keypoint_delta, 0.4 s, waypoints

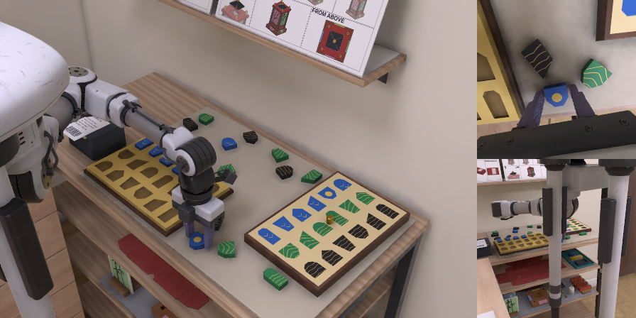R -83 894 884, -1 100 0, 77 0 -63, 46. Base. Camera 1722, 0 61 79, 100 -1 0

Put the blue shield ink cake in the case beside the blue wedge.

R500500500512500490488500510 B500500500
